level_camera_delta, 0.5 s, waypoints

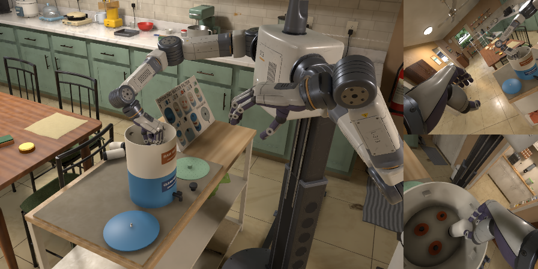R -163 688 1143, -1 100 0, 100 1 -6, 13, tips 13 27 124, 15 66 126, 6 44 74, -10 40 66, -22 39 60. L 116 344 661, -37 91 18, 82 41 -40, 50, tips 15 -14 125, 21 -79 125, 4 -79 125, -13 -80 121, -27 -82 110. Base. Camera 1776, 1 49 87, 100 -3 0

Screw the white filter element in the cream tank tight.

R499507502500629499487t502507499i501494498m500500498r500500499l500500499 L499500500500500500499t500500500i500500500m500500500r500500500l500500500 B500500500
